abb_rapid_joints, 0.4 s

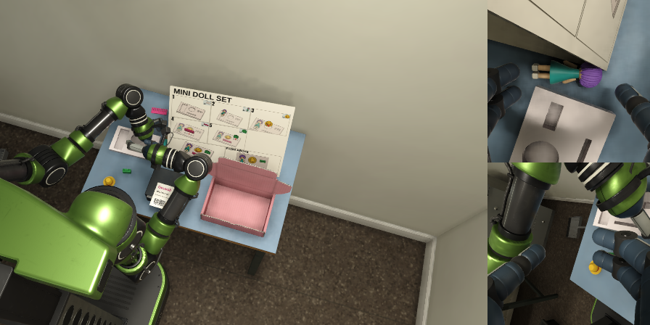R joints 21 -5 128 100 -108 94, 422 -119 1059, 33 75 -58, 37 -67 -65, 44, tips 0 -31 146, 12 30 147, -12 30 147. L joints -27 28 68 43 -110 46, 538 -129 849, 12 -35 -93, -96 -29 -1, 88, tips 0 53 146, 12 -52 147, -12 -52 147. Torso joints 626. Base. Camera -129 -522 2477, 38 5 -92, 27 -96 6
T_ROB_R: MoveAbsJ [20.8,-5.2,127.8,99.6,-107.6,94.3], vmax, fine, tool0;
T_ROB_R: g_MoveTo 43.6;
T_ROB_R: Set_thumb [0.0,-30.9,145.8];
T_ROB_R: Set_index [11.5,29.8,146.5];
T_ROB_R: Set_middle [-11.5,29.8,146.5];
T_ROB_L: MoveAbsJ [-26.7,28.4,68.2,43.1,-110.2,45.5], vmax, fine, tool0;
T_ROB_L: g_MoveTo 88.4;
T_ROB_L: Set_thumb [0.0,53.1,145.8];
T_ROB_L: Set_index [11.5,-52.4,146.6];
T_ROB_L: Set_middle [-11.5,-52.4,146.6];
Set_torso [626.0];
Set_base [0.0,0.0,0.0];

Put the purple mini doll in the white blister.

T_ROB_R: g_MoveTo 43.9;
T_ROB_R: Set_thumb [0.0,-31.3,146.1];
T_ROB_R: Set_index [11.5,29.6,146.7];
T_ROB_R: Set_middle [-11.5,29.6,146.7];
T_ROB_L: MoveAbsJ [-27.4,30.0,61.4,42.1,-106.0,42.2], vmax, fine, tool0;
T_ROB_L: g_MoveTo 88.3;
T_ROB_L: Set_thumb [0.0,53.4,145.7];
T_ROB_L: Set_index [11.5,-52.1,147.1];
T_ROB_L: Set_middle [-11.5,-52.1,147.1];
